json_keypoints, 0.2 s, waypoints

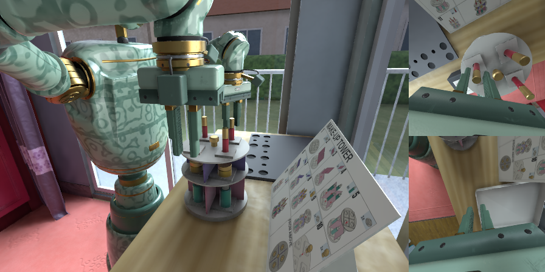R 532 -339 330, -1 0 -100, 97 23 -1, 17. L 478 -2 259, 0 0 -100, -47 -88 0, 29. Base. Camera 704 -593 469, -45 82 -37, 88 47 -4
{"right": {"points": [533.5, -338.7, 450.1, 514.5, -342.7, 330.2, 550.3, -334.3, 329.9]}, "left": {"points": [477.6, -2.0, 379.3, 466.5, -23.9, 259.3, 489.6, 19.6, 259.4]}, "base": [0.0, 0.0, 0.000]}

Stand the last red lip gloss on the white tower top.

{"right": {"points": [533.4, -338.8, 450.2, 514.5, -342.8, 330.4, 550.3, -334.4, 330.1]}, "left": {"points": [477.3, -1.7, 381.3, 466.4, -23.7, 261.3, 489.4, 19.8, 261.3]}, "base": [0.1, -0.2, 0.000]}
